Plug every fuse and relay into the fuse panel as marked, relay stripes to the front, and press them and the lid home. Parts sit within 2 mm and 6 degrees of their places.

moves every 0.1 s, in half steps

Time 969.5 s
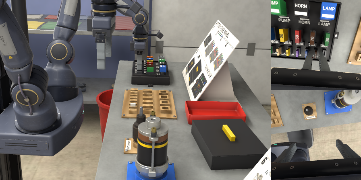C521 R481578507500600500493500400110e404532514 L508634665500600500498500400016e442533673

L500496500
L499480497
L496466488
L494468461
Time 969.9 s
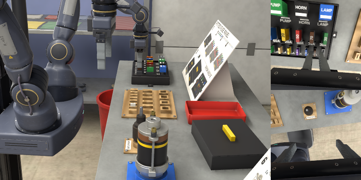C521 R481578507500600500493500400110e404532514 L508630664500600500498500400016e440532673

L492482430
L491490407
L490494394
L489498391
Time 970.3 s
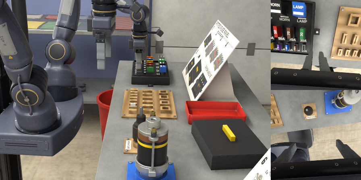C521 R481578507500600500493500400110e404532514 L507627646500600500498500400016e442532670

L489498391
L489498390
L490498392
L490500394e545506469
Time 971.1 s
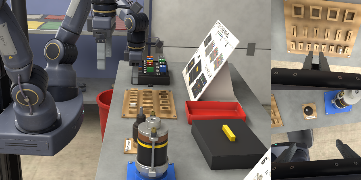C521 R481578507500600500493500400110e404532514 L503627600500600501498501400016e460534655

L489514400
L490528418
L494540437
L497546466
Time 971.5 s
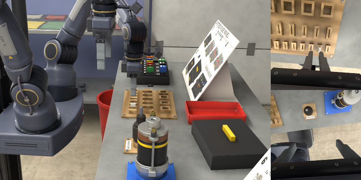C521 R481578507500600500493500400110e404532514 L501633581500600501498501400016e467537642

L497546486
L496536498
L497524501
L499512502
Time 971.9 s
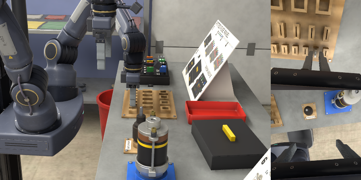C521 R481578507500600500493500400110e404532514 L501641579500600500498500400016e471540638

hold
hold
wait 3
L498498504
hold
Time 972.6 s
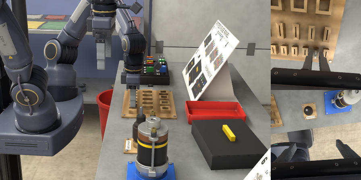C521 R481578507500600500493500400110e404532514 L501642579500600500498500400016e471540638

hold
hold
L499500502500500500484
hold
hold
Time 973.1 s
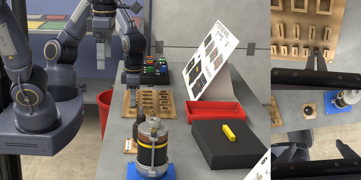C521 R481578507500600500493500400110e404532514 L501642580500600500498500400005e471540638

hold
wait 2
L499486502
L499468502
L498448514
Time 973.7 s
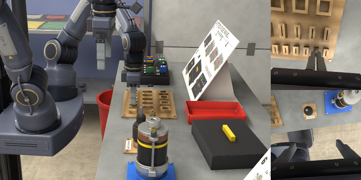C521 R481578507500600500493500400110e404532514 L502639580500600500498500400004e470539639

L501436535
L504442564
L506458589
L507478604
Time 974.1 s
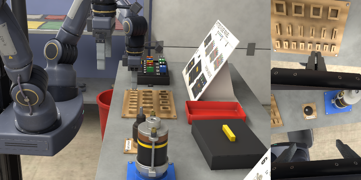C521 R481578507500600500493500400110e404532514 L502628589500600500498500400004e462535650

L508490612
L507496613
L507498613
L507500613
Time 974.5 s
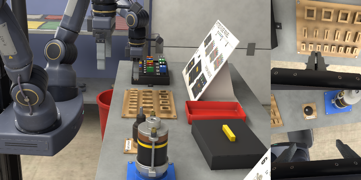C521 R481578507500600500493500400110e404532514 L504626615500600499498499400004e452532663

L507500613
L508498612
L507498609
L507500603
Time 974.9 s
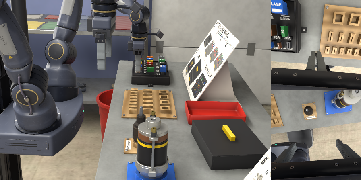C521 R481578507500600500493500400110e404532514 L506626639500600500498500400004e443532670

L507502594
L505506578
L505510562
L502514542
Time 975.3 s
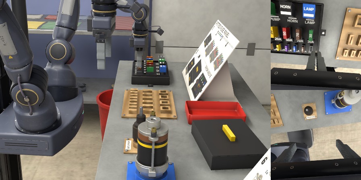C521 R481578507500600500493500400110e404532514 L507627655500600500498500400004e440532672

L501516520
L500514506
hold
L498502499
